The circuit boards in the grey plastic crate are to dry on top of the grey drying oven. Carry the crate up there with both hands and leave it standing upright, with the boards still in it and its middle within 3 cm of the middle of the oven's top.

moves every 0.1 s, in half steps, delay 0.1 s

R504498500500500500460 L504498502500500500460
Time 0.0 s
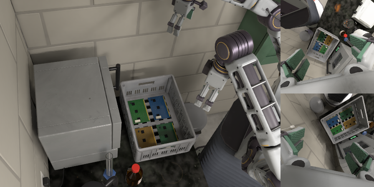C557 R562718482500600499447500415112e657696480 L576697383499600501448500415112e620689307

R500510496500496502460 L504512500500496500460e483508493
R489528491498490506460e500508522 L502536498500492500460e464524476
R475548486499484510460e497518540 L498564498500488502460e451538463
R463566485497480514474e493524545 L496586500500484502467e463538461
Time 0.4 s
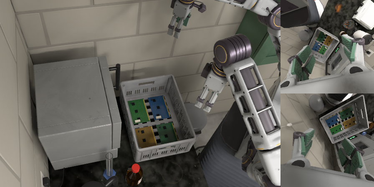C557 R560722481498600499451498413065e658696482 L576702383499600501451500413072e617691305

R453578487497478516500e489530547 L496598500500480502500
R449580492497476518500e483536547 L498602502500478502500
R446580496497476520500e481536539 L500602504500478502500
R442582502497476520500e480536531 L500604506500476502500
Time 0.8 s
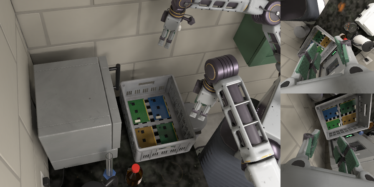C557 R549739478487599496466492406050e656702491 L574723383498600500464500407050e613699297

R440584508500476522500e478536530 L500602506500478502500
R441586510500476522500e478542532 L499602508500478502500
R441586512500478524500e477556540 L499602510500478502500
R441584514502480524500e477560540 L497604512500478502500
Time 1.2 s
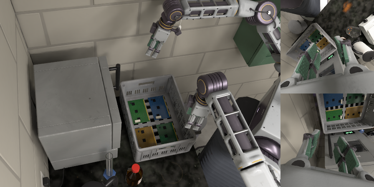C557 R536757479474596492484488402050e652709498 L573746385497600500480499402050e612702292

R445584516502480524500e480554533 L497602514500478502500
R451584516502480526500e484546529 L499602514500478502500
R457586513504482526500 L499602512500478504500e475500516
R461586511506482526500 L497604512502478504500e453516515
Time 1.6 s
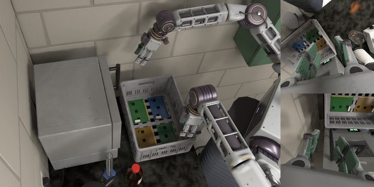C557 R524775482459591489500488401050e649719505 L571768388496600499496498400050e609703294

R466584506506482526500e488562535 L495602514502478504500e451510522
R472584502506484524500e493564537 L495602516502478504500e454500533
R482582499506484524500e496552528 L495598516500480504500e446508534
R490576497506486524500 L495594514500482504500e447508538
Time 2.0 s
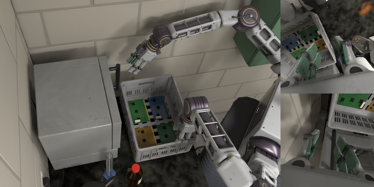C557 R517793483446583487514493401050e647730511 L570791391494600498512499401050e601704298

R497564492505488520500 L497578510502486502500e452508535
R503550492505492516500e497528512 L499558508502488502500e456514525
R504526494505496510500e499524510 L500534506502492502500e465518515
R504512498502498504500e496518504 L500514504e480512507
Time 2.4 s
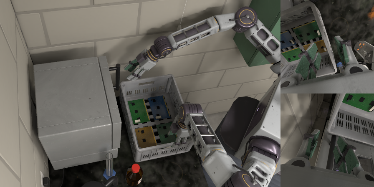C557 R516806481437576485522499403050e647736515 L569806393493600498522500402050e591706304

Le492504505
L502496500
hold
hold
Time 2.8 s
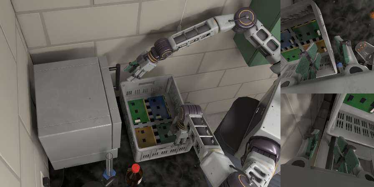C557 R516807481437576485523500403050e647737516 L568807393493600499523500403050e589708304

R504496500
R506496500 L504494502
R506494502
hold
L504496500
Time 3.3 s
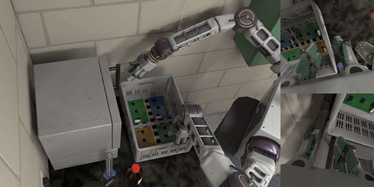C557 R516807481437576485523500403050e648737516 L568807393492600499523500403050e589707304

hold
R504500502 L504500500
R506518506500500498500 L504518504
R507538512502500494500 L506540506498500502500
R509554513501500492500 L509558507e458518531
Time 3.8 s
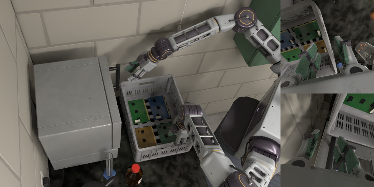C557 R517808481437576485523500403050e648738516 L569809393492600499523500403050e589707305

R509560511501500492500 L509562507e452530526
R509560507502500494500 L506562504e458526525
R508552501502500496500 L506554500e464522525
R508540499e490536501 L508542499e467526514
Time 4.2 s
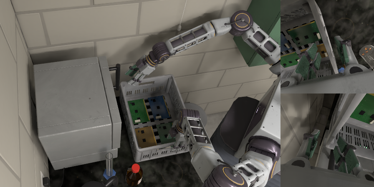C557 R518821484442580486523500403050e645743516 L569822395492600497523499403050e581711311

R506526500e494536504 L506528502e474526508
R506514502 L504514502e484516505
R504502502500500500500
hold
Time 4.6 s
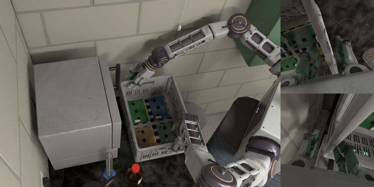C557 R518828484442581487523500403050e644748517 L570829395492600498523500403050e576716313

R504496500500500500460 L502498500500500500460
R504498500500500500460 L502498500500500500460
R502496500500500500460 L502498500500500500460
R502496500 L504496500500500500469
